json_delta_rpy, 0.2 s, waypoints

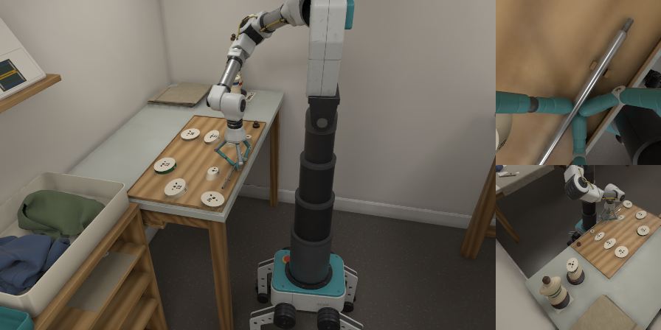R 313 -146 786, 1 0 -100, -99 12 0, 5, tips 0 -13 166, 5 4 167, -5 4 167. Base. Camera 60 1122 1652, 14 -83 -55, -99 -14 -3

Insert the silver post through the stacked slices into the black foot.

{"arm": {"position": {"x": -0.4, "y": 0.1, "z": 31.2}, "rotation": {"roll": -0.1, "pitch": 0.3, "yaw": 0.7}, "grip": 0.00, "thumb": {"thumb_x": 0.0, "thumb_y": 6.5, "thumb_z": -2.8}, "index": {"index_x": -7.9, "index_y": -5.7, "index_z": -4.5}, "middle": {"middle_x": 7.9, "middle_y": -5.9, "middle_z": -4.5}}, "base": {"forward": 0.1, "left": 0.6, "turn_left": 0.0}}
